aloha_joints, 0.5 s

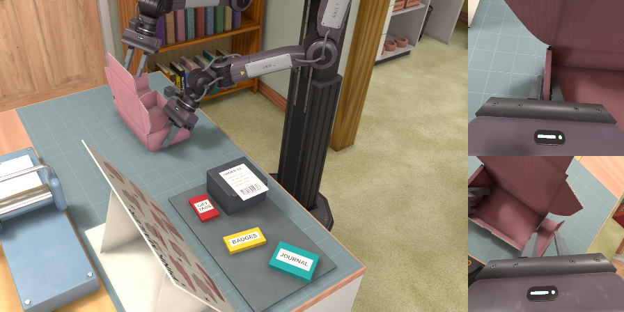R joints -2 6 1 103 -40 -67 -1, 515 -183 1002, 46 14 -87, 63 -75 21, 33. L joints 3 0 -36 73 28 -39 12, 532 52 883, 64 2 -77, 2 -100 -1, 14. Torso joints 945. Base. Camera 974 1058 1711, -44 -64 -63, -84 55 4
[0.058, -0.006, -0.622, 1.274, 0.497, -0.684, 0.205, 0.13, -0.040, 0.113, 0.022, 1.793, -0.702, -1.174, -0.015, 0.30, 0.945, 0.000, 0.000, 0.000]

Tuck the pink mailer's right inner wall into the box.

[0.067, -0.011, -0.626, 1.232, 0.500, -0.642, 0.218, 0.13, 0.005, -0.173, 0.585, 1.666, -0.987, -0.925, 0.441, 0.41, 0.944, 0.000, 0.000, 0.000]
